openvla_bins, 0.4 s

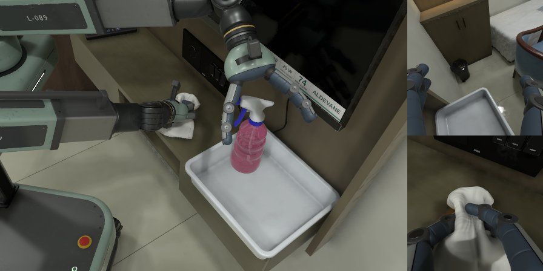R -54 -85 1138, 30 -17 94, 94 25 -25, 6, tips 0 -22 143, 12 -6 143, -12 9 142. L 112 -19 675, 27 95 -15, -96 27 0, 126, tips 0 75 145, 12 -74 147, -12 -74 147. Camera 1561, 8 -65 -76

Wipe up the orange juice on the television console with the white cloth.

110 108 143 128 128 127 0 128 128 128 128 128 128 128 128 128 128 128 128 128 128 128 255 128 128 128 128 128 128 128 128 128
